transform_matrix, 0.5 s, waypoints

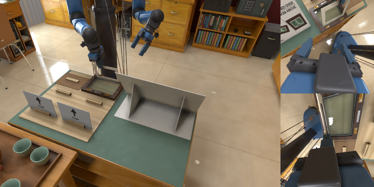R 418 -122 142, -15 18 -97, 77 -60 -23, 1. L 415 108 222, 11 -55 -83, -98 -20 0, 94. Base. Camera 1388 -208 772, -70 26 -66, 30 95 5
right matrix: 0.626 0.766 -0.146 0.418 0.778 -0.601 0.184 -0.122 0.053 -0.229 -0.972 0.142; gripper: 0.001
left matrix: 0.169 -0.980 0.109 0.415 -0.813 -0.201 -0.547 0.108 0.558 0.004 -0.830 0.222; gripper: 0.094
base: 0.000 0.000 0.000

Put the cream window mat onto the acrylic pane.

right matrix: 0.620 0.767 -0.166 0.417 0.784 -0.602 0.152 -0.118 0.016 -0.224 -0.974 0.137; gripper: 0.000
left matrix: 0.169 -0.980 0.109 0.415 -0.812 -0.201 -0.547 0.108 0.558 0.004 -0.830 0.222
